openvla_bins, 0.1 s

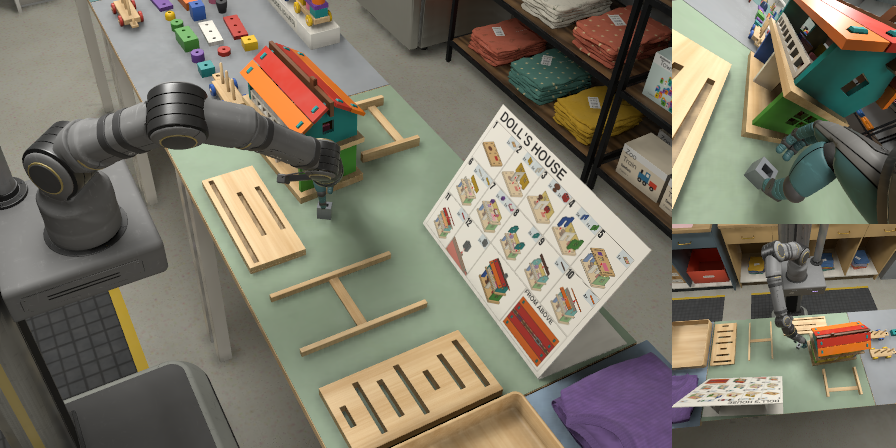R -23 -58 1557, 0 71 70, 14 -69 71, 35, tips 13 16 104, 20 64 105, 5 63 105. Base. Camera 1103, 0 -71 -70

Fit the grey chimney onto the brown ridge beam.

128 132 132 128 128 128 111 128 128 128 128 128 128 128 128 128 128 128 128
